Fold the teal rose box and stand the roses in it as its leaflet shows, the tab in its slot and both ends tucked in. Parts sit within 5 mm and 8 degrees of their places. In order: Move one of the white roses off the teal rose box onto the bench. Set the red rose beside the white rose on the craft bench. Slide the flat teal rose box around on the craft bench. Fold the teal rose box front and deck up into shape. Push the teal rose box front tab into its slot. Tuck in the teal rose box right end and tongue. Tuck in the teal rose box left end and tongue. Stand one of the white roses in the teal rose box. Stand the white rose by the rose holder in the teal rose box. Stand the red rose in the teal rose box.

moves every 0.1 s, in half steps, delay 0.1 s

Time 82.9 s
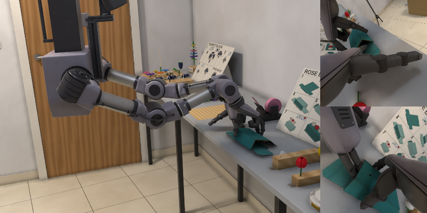C516 R585647627497599486595507529096t515487623i526603625m505606625r489540567l473537560e487619620 L576657662506599515476487596096t611492576i531348585m505338590r489462559l473464554e491606682

Li499508512m500505507
Lm500508512
Li499508512m500509513
Li499509512m500510513
Li499508511m500509511
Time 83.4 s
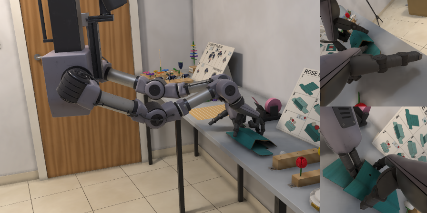C516 R585647627497599486595507529096t515487623i526602625m505606625r489540567l473537560e487619620 L577656661507599513476489597096t611492576i531352591m505342596r489462559l473464554e491607682

Li499509511m500507509
hold
Lm500506508
Li499509511m500505506
Li499509511m500503504
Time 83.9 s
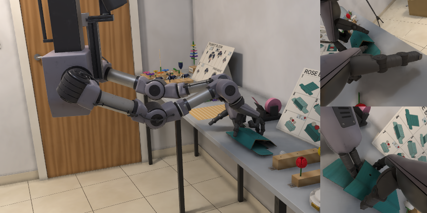C516 R585647626497599486595507529096t515487623i526602625m505606625r489540567l473537560e487619620 L577656660507599513477489597096t611492576i531353593m505343598r489462559l473464554e491607683

Li499510511m500499500
Li499510511m500497495
Li499510511m500496494
Li499509511m500498497
Lm500501502
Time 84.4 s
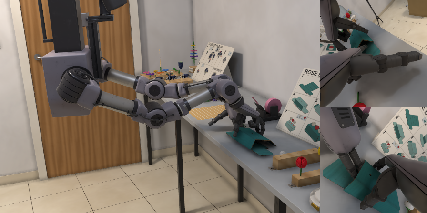C516 R585647627497599486595507529096t515487623i526602625m505606625r489540567l473537560e487619620 L576657661506599513476488596096t611492576i531351590m505340593r489462559l473464554e491607683

hold
Lm500502504
Lm500503504
Lm500503505
Li499510511m500501502
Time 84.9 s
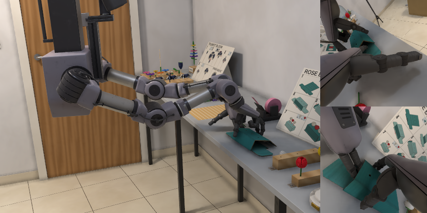C516 R585647627497599486595507529096t515487623i526602625m505606625r489540567l473537560e487619620 L577656661507599514477488596096t611492576i531353592m505342596r489462559l473464554e491607682

Li499510511m500499499
Li499510511m500499499
Lm500499498
Lm500498498
Lm500498496
